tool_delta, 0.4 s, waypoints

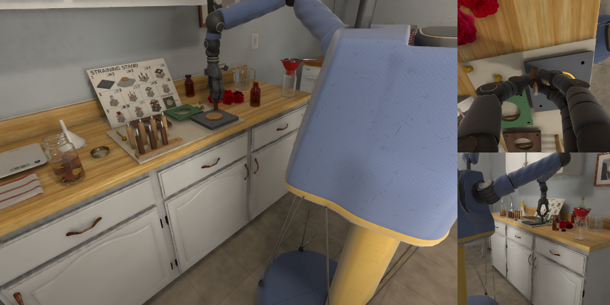R -83 411 1250, 0 100 0, 48 0 -88, 11, tips 0 -18 176, 15 16 177, -15 16 177. Base. Camera 1426, -1 52 86, 100 2 0

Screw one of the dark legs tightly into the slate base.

R502501499500501591489t500527486i500479491m500480491 B500500500
